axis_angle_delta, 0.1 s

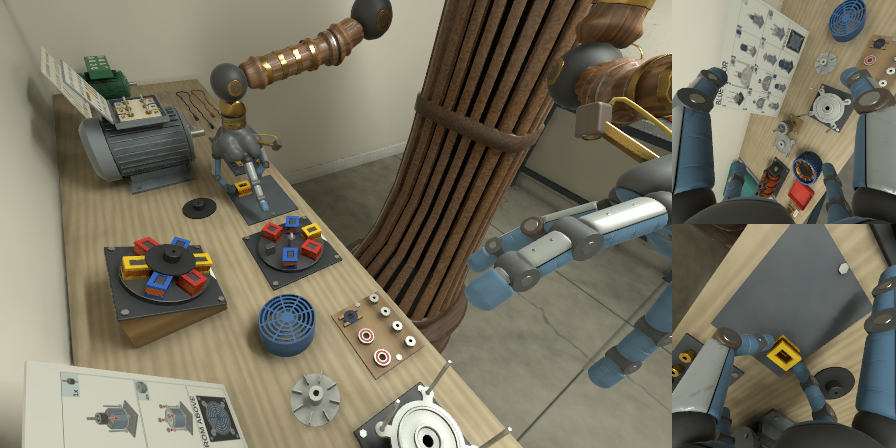R 540 -300 35, 0 0 -100, 99 -12 0, 46, tips 0 -33 179, 144 0 159, 0 32 179, -145 0 158. L 633 455 356, 61 -17 -77, -50 -84 -20, 195, tips 0 110 179, 110 0 179, 0 -110 179, -110 0 179. Base. Camera 877 418 590, -53 -52 -67, -75 66 8

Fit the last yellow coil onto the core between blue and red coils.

right position: 0.0 0.0 -0.1; gripper: 3.7; thumb: 0.0 0.3 0.0; index: 0.2 0.0 -0.1; middle: 0.0 -0.6 0.0; ring: 0.0 0.0 0.0
left position: 0.0 0.0 0.0; rotation: -0.57 0.82 0.00 0.1
base: 0.0 0.0 0.0
